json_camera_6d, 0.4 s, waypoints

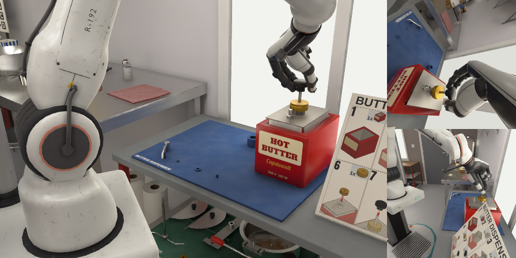R 282 -116 1015, 49 66 57, -51 -31 80, 34, tips 16 36 176, 34 89 177, 9 95 179, -15 61 80, -31 60 72. Base. Camera 552, -3 -92 -39
{"arm": {"position": [0.282, -0.116, 1.015], "rotation": [-0.707, 0.683, -0.181, -0.508, -0.313, 0.803], "gripper": 0.034, "thumb": [0.016, 0.036, 0.176], "index": [0.034, 0.089, 0.177], "middle": [0.009, 0.095, 0.179], "ring": [-0.015, 0.061, 0.080], "little": [-0.031, 0.060, 0.072]}, "base": [0.000, 0.000, 0.000]}

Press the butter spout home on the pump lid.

{"arm": {"position": [0.282, -0.116, 1.015], "rotation": [-0.707, 0.683, -0.181, -0.508, -0.313, 0.802], "gripper": 0.061, "thumb": [0.021, 0.025, 0.177], "index": [0.034, 0.107, 0.178], "middle": [0.009, 0.108, 0.178], "ring": [-0.014, 0.058, 0.086], "little": [-0.031, 0.057, 0.080]}, "base": [0.000, 0.000, 0.000]}
